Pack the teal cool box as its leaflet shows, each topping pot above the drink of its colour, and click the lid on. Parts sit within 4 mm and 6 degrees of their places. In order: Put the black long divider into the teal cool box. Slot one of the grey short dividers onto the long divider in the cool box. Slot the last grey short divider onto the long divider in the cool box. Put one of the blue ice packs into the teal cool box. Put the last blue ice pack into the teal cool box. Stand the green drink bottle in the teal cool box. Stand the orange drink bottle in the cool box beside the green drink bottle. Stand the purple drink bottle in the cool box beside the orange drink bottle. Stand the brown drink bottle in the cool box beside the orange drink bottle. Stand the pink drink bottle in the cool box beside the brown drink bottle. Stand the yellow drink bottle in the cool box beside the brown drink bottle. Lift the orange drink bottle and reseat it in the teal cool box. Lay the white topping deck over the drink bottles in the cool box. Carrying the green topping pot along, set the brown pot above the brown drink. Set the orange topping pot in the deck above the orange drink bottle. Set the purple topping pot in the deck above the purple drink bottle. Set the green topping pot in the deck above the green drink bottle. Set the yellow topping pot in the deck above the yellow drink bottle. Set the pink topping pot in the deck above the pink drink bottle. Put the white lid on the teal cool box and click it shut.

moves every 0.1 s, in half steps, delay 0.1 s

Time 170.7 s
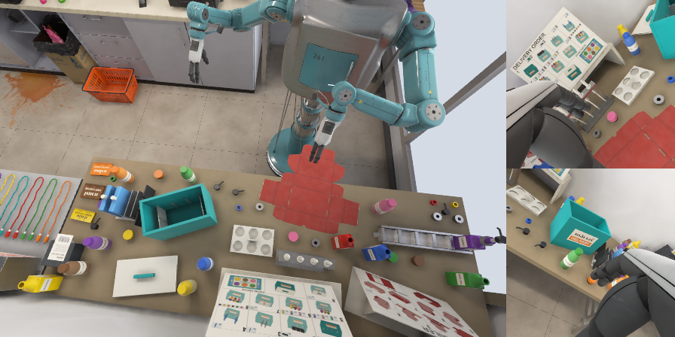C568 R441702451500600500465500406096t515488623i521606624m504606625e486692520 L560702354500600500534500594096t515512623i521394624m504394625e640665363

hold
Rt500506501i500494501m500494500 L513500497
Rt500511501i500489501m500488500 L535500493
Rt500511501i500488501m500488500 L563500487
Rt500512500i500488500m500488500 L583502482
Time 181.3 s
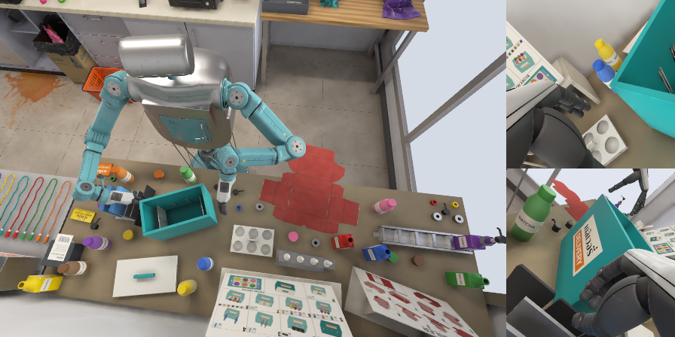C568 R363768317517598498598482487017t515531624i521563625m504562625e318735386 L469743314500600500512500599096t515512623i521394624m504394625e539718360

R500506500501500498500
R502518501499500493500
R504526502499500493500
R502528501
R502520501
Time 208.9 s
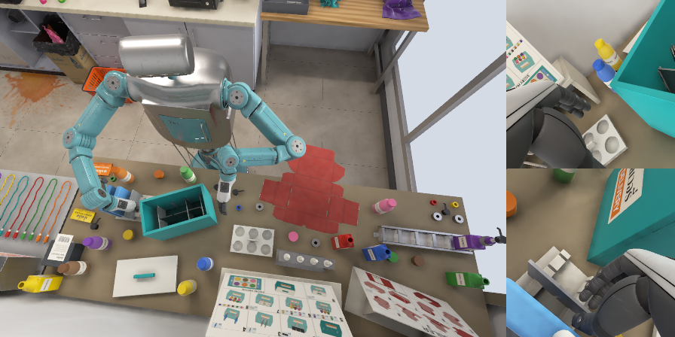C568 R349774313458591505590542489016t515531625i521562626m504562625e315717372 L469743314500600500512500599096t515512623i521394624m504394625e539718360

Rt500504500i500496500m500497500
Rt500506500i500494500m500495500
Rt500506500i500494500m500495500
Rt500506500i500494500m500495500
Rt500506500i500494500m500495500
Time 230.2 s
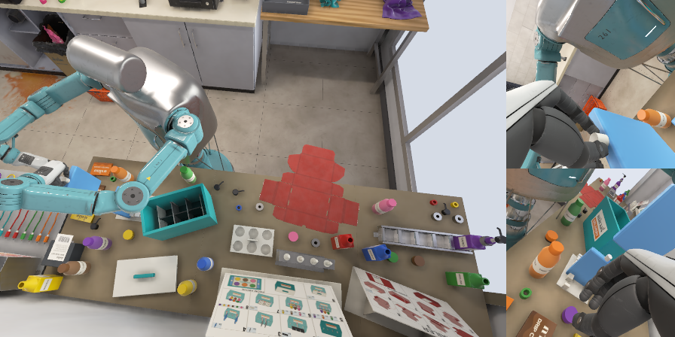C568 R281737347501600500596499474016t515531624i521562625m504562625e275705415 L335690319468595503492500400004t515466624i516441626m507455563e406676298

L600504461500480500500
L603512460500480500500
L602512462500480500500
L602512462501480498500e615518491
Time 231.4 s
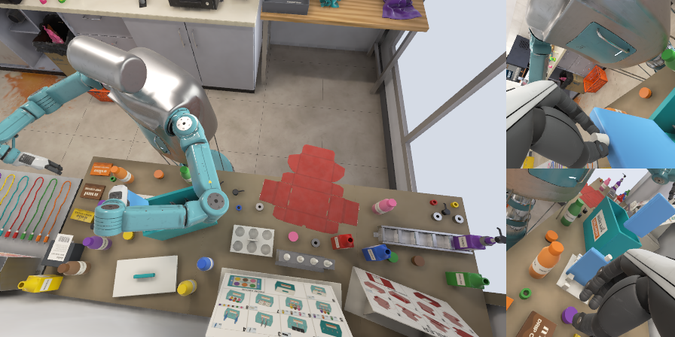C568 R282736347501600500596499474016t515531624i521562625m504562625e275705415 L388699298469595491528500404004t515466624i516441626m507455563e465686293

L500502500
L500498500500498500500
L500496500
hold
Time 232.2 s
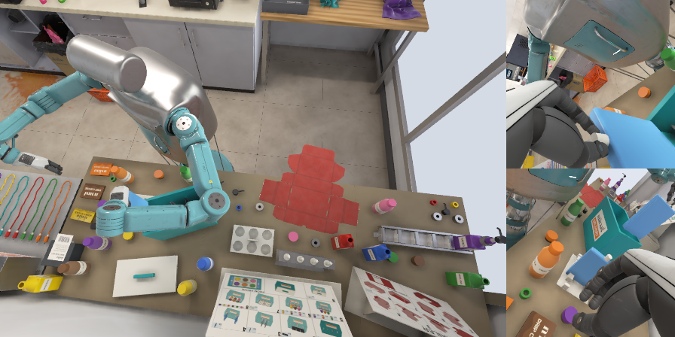C568 R282737347501600500596499474016t515531624i521562625m504562625e275705415 L388700298468594491529500404004t515466624i516441626m507455563e466686293

L496542498
L487548498
L486556497
L492560498
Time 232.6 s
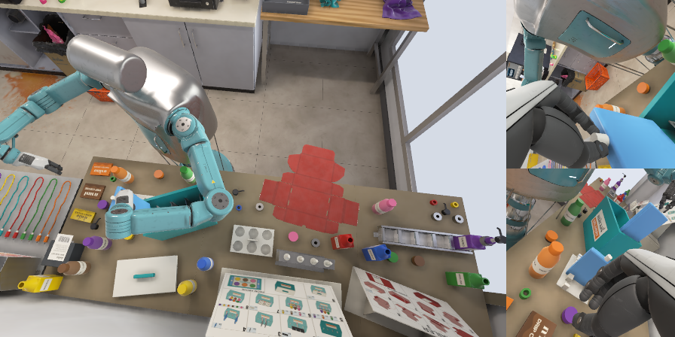C568 R282737347501600500596499474016t515531624i521562625m504562625e275705415 L386710297466594491530501405004t515466624i516441626m507455563e469690295

L498560499
L500554500499500502500
L500544500
L500532500
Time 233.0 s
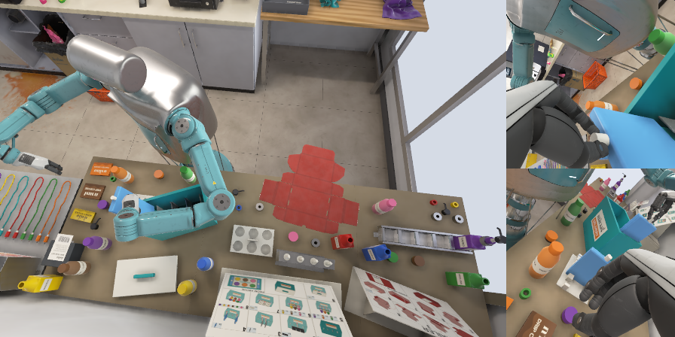C568 R282737347501600500596499474016t515531624i521562625m504562625e275705415 L386722297466593491530501405004t515466624i516441626m507455563e471694296

L500526500
L500522500
L500512500e504496500
hold
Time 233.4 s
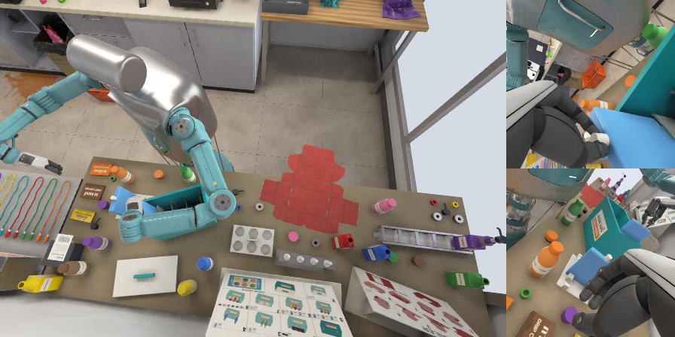C568 R282737347501600500596499474016t515531624i521562625m504562625e275705415 L386728297465593491530501405004t515466624i516441626m507455563e472696297

hold
hold
hold
L501514503
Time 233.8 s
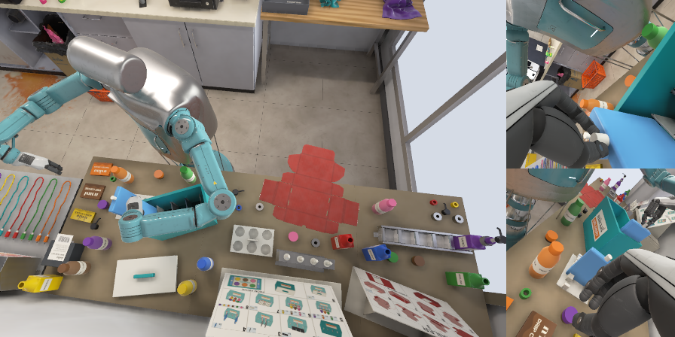C568 R282737347501600500596499474016t515531624i521562625m504562625e275705415 L386728297465593491530501405004t515466624i516441626m507455563e472695296

L504532502
L504550502
L502558501
L500566500
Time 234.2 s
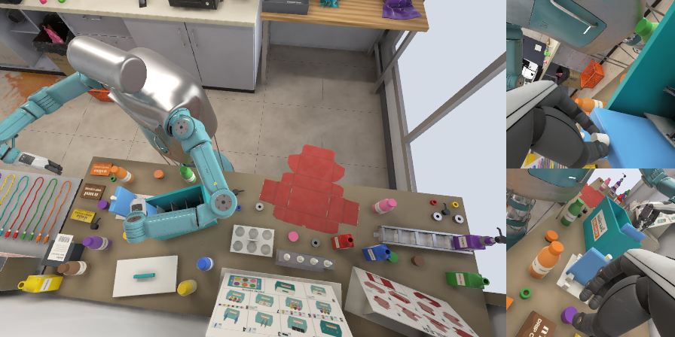C568 R282737347501600500596499474016t515531624i521562625m504562625e275705415 L386736297465593491530501405004t515466624i516441626m507455563e473697297

L500566500
L502560501
L502548501
L502534501
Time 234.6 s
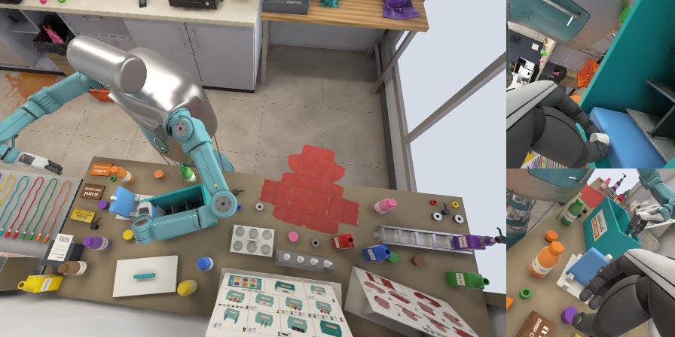C568 R282737347501600500596499474016t515531624i521562625m504562625e275705415 L386750297465593491530502405004t515466624i516441626m507455563e473702298

L504522502
L504510502
hold
hold
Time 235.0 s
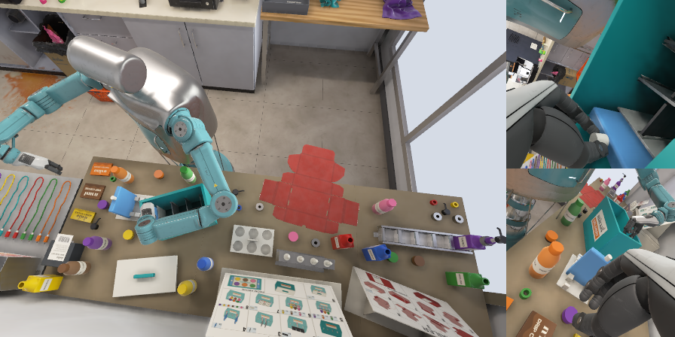C568 R282737347501600500596499474016t515531624i521562625m504562625e275705415 L386753297465593490530501405004t515466624i516441626m507455563e474703299

hold
L500504500t503481494i503518493
Lt501500500i500501500
Lt500501500i500499500
Lt500501500i500499500
Lt500501500i500499500
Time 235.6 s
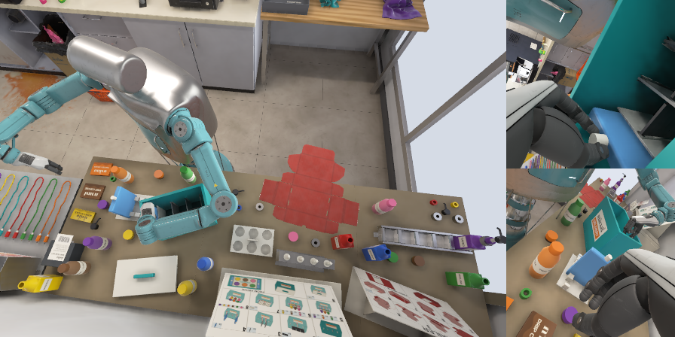C568 R282737347501600500596499474016t515531624i521562625m504562625e275705415 L386754297465593490530501405007t515468625i515438626m507455563e474703299

Lt501502500i500498500
Lt501509499i500492499m500501504
Lt501509499
Lt500508500i500495500m500501508
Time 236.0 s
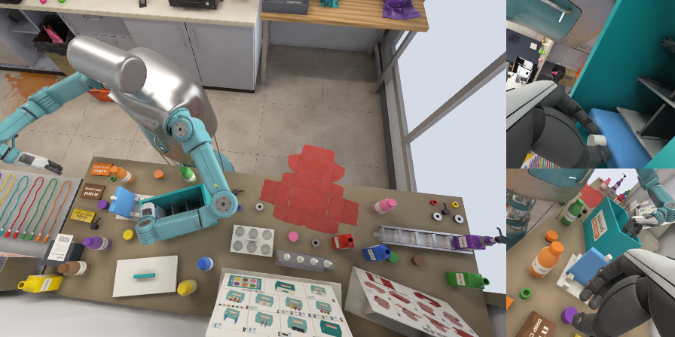C568 R282737347501600500596499474016t515531624i521562625m504562625e275705415 L387754297465593490530501405013t515473624i515434625m507456565e474703299

Lt500502500
Lt500499500m500500506
Lt500497500m500501503
Lm500500502
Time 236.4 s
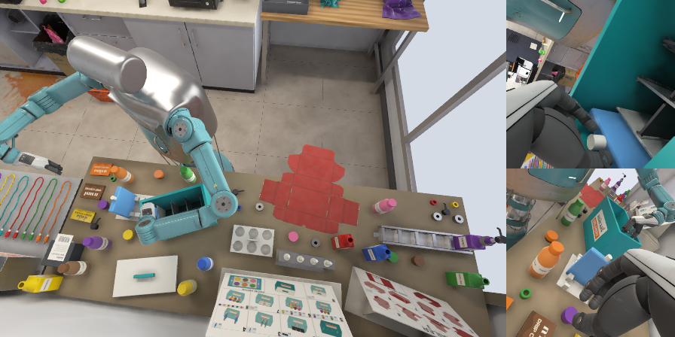C568 R282737347501600500596499474016t515531624i521562625m504562625e275705415 L387754297465593491530501405019t515477624i515430626m507456572e474703299

Lm500500501
hold
L500496500
L500476500
L500450500500498500500
L499432502500488500500e512468499
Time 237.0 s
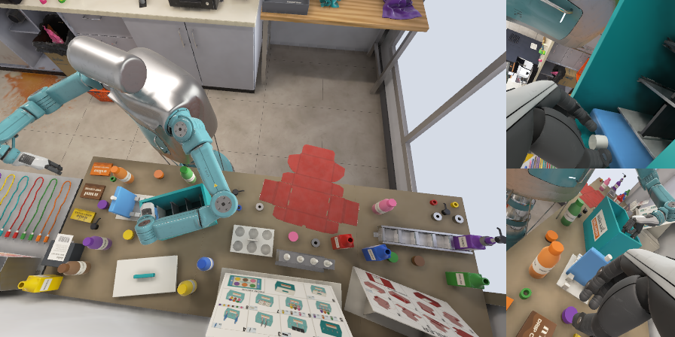C568 R282737347501600500596499474016t515531624i521562625m504562625e275705415 L387752297465593491530501405016t516475624i515430626m507457574e474703299

L497428501501478498500
L494438499501468498500
L487454500500464500500
L477470497500462500500
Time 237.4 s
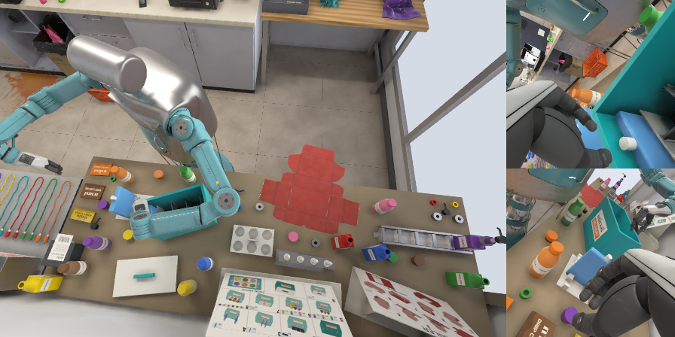C568 R282737347501600500596499474016t515531624i521562625m504562625e275705415 L386738297468594486543501410016t515475624i515430626m507457574e476697299

L467484494500460500500
L455500491500460500500
L447510489500460500500
L443516489502462501500
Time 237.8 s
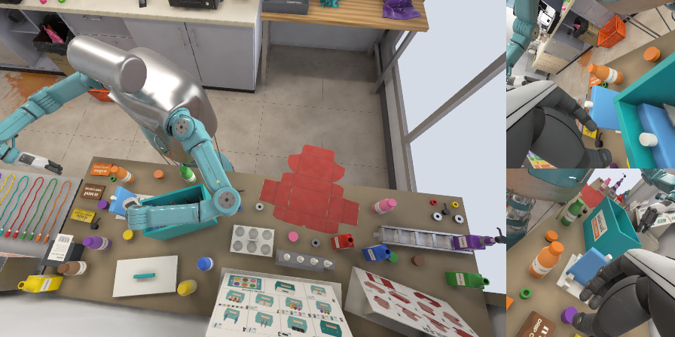C568 R282737347501600500596499474016t515531624i521562625m504562625e275705415 L380734296474594477567500426016t515475624i515431626m507457574e476696298

L443516489500462500500
L444516487500460500500
L444516487500460500500
L444516487500460500500
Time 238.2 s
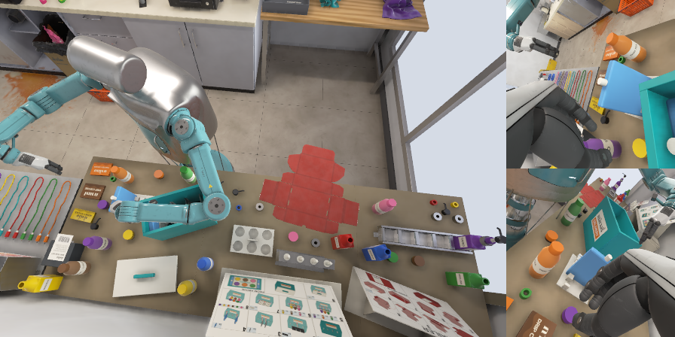C568 R282737347501600500596499474016t515531624i521562625m504562625e275705415 L368738293481594471585500447016t515475624i515431626m507457574e467699295

L442516486500460500500
L442516486500460500500
L444516487500460500500
L445516488500460500500
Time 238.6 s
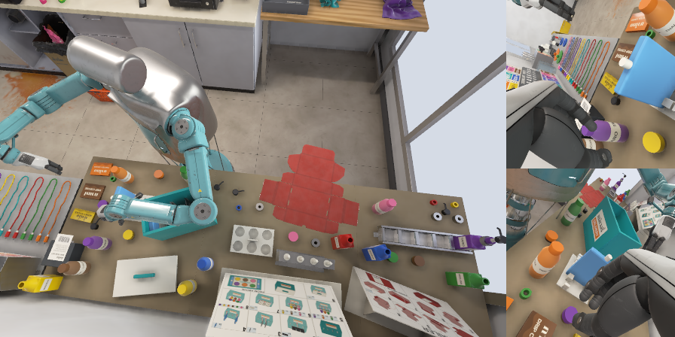C568 R282737347501600500596499474016t515531624i521562625m504562625e275705415 L356741290491594467596500473016t515475624i515431626m507457574e454703292

L447516489500462500500
L458514490499470502500e446508500
L471508492499480502500
L485502495499490502500
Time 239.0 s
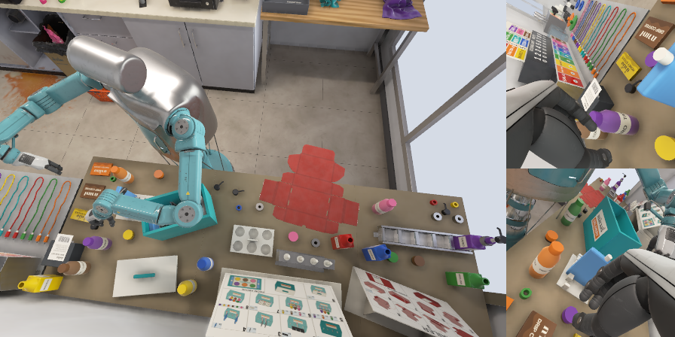C568 R282737347501600500596499474016t515531624i521562625m504562625e275705415 L346745288500594466600500499016t515475624i515431626m507457574e441706292

L494502499500496500500
hold
hold
hold
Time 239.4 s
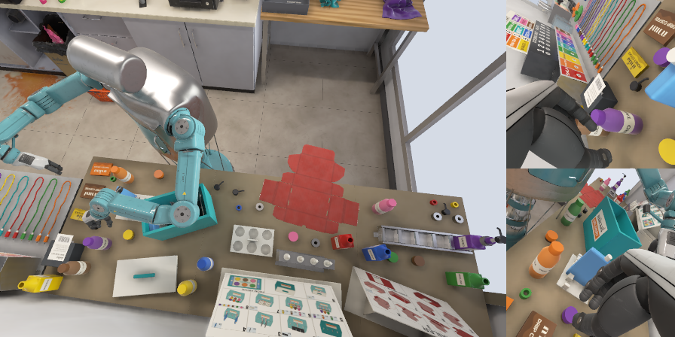C568 R282737347501600500596499474016t515531624i521562625m504562625e275705415 L344745287501594466600500504016t515475624i515431626m507457574e438707292

B499498502
B495491509
B491482518
B486472527
B482462535
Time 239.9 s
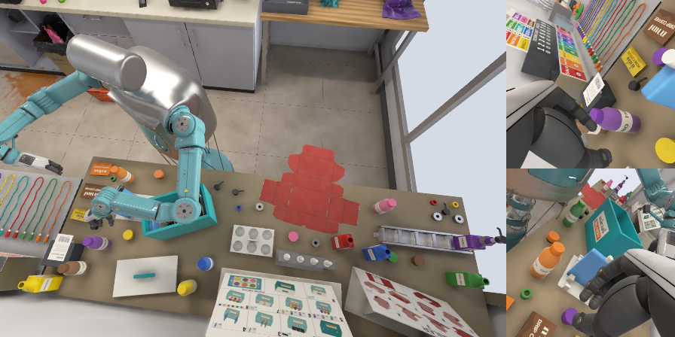C568 R282737347501600501597499476016t515531624i521562625m504562625e273705415 L346745289502594466600500507016t515475624i515431626m507457574e440707297

B479454543
B477449549
B476445553
B474441556
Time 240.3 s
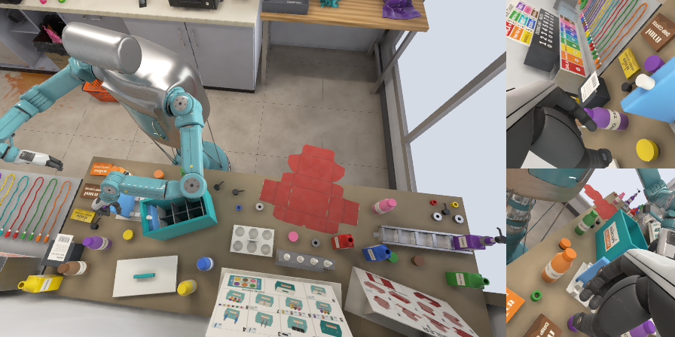C568 R281737351501600501599499489016t515531624i521562625m504562625e264705417 L351745302506594467598501519016t515475624i515431626m507457574e444707321

B474439557
B474440557
L500500500 B475442555
B476446552
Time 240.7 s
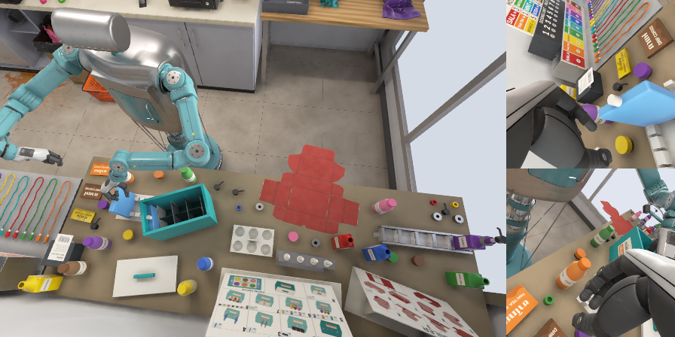C568 R278737356501600501600499506016t515531624i521562625m504562625e250705418 L356745320512594468593501536016t515475624i515431626m507457574e445707354

B478452546
B481459540
B484466533
B488475524
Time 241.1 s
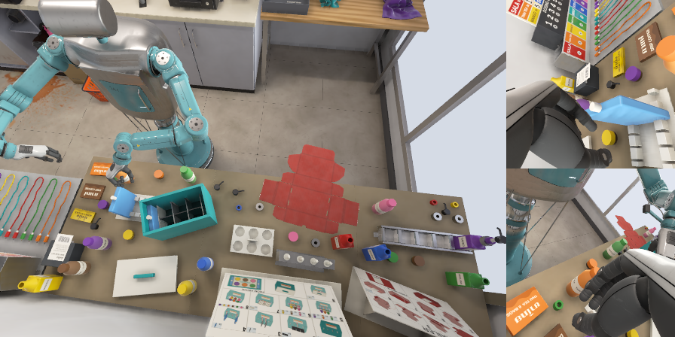C568 R276737360501600501598499520016t515531624i521562625m504562625e239705417 L358745335516594470587501549016t515475624i515431626m507457574e441707382

B493485515
B497494506
hold
hold
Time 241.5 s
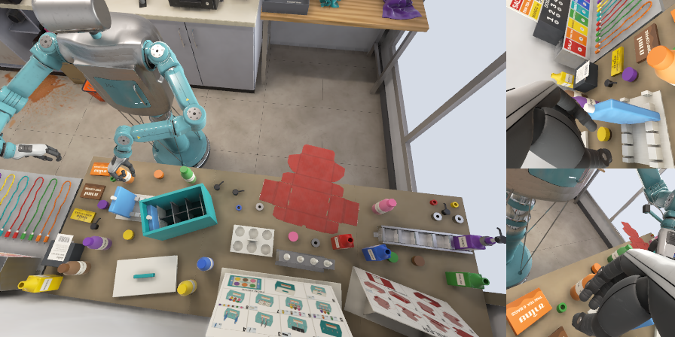C568 R275737361501600501597499526016t515531624i521562625m504562625e235705416 L359745340518594471584500554016t515475624i515431626m507457574e439707392

hold
hold
L493500492500492500500
L486498484500484500500
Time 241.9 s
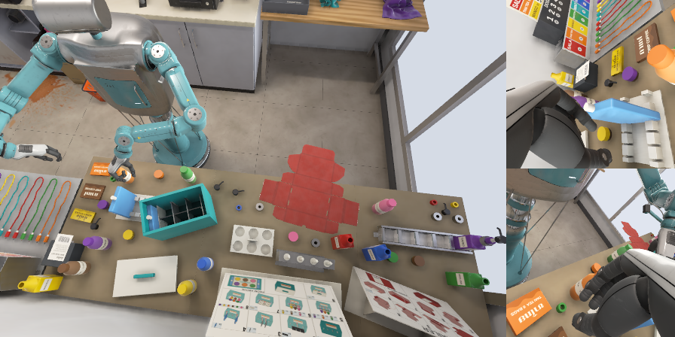C568 R275737360501600501597499525016t515531624i521562625m504562625e235705416 L359745340518594471585500553016t515475624i515431626m507457574e439706391

L474496476500474500500
L468496470500468500500
L467496468500466500500
L468496466500466500500
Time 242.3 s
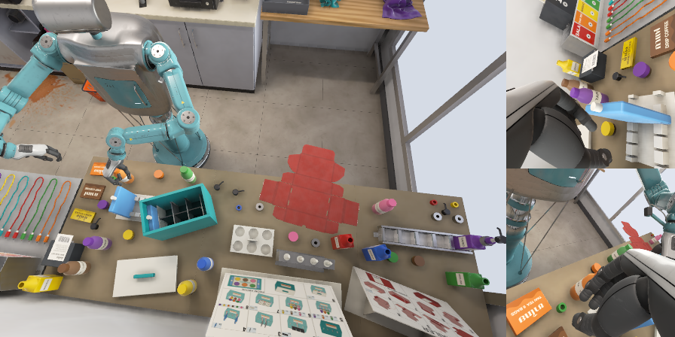C568 R275737361501600501597499525016t515531624i521562625m504562625e235705416 L354744336522594475574500567016t515475624i515431626m507457574e430707388

L469496464500464500500
L467496463500464500500
L466496465500466500500
L466496465500466500500
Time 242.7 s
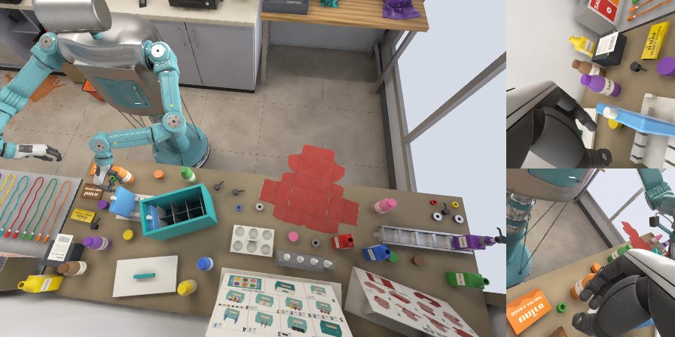C568 R275737361501600501597499525016t515531624i521562625m504562625e235705416 L348744328528594482555500584016t515475624i515431626m507457574e416707383

L468498466500466500500
L471500469499464502500
L478510478497466501500
L486518484498468499500
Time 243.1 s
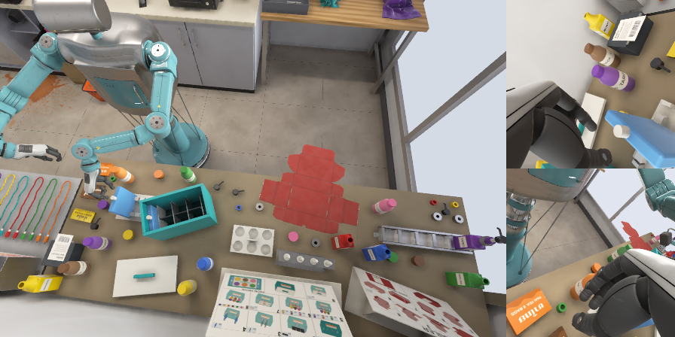C568 R275737361501600501597499525016t515531624i521562625m504562625e235705416 L341743322531595490532499595016t515475624i515431626m507457574e400705382

L493520492500476500500
L496518496500484500500
L499512497500492500500
hold
